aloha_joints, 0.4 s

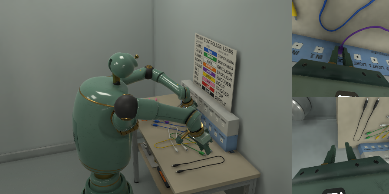R joints 32 132 -29 127 135 -47 10, 409 -429 1017, 41 10 -91, -24 97 0, 31. L joints 107 27 -109 90 90 -74 92, 633 126 861, 43 0 -90, 0 100 1, 15. Torso joints 238. Base. Camera -135 -1414 1766, 25 88 -40, 96 -28 -3
[1.869, 0.464, -1.903, 1.573, 1.565, -1.298, 1.612, 0.13, 0.557, 2.299, -0.498, 2.218, 2.352, -0.823, 0.176, 0.28, 0.238, 0.000, 0.000, 0.000]

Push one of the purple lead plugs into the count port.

[1.858, 0.447, -1.894, 1.520, 1.574, -1.288, 1.571, 0.00, 0.552, 2.296, -0.494, 2.215, 2.351, -0.823, 0.177, 0.28, 0.238, 0.000, 0.000, 0.000]
